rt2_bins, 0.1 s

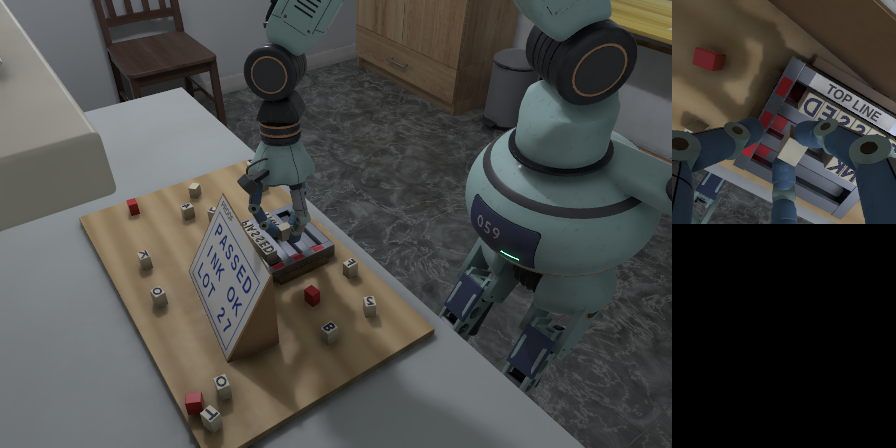R 403 -159 889, 8 12 -99, -2 -99 -12, 25, tips 0 -25 146, 16 8 147, -16 9 147. Base. Camera 723 435 1429, -45 -64 -62, -82 58 0

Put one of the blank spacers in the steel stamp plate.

0 126 122 123 128 128 129 236 128 128 128 128 128 128 128 128 128 128 128 128
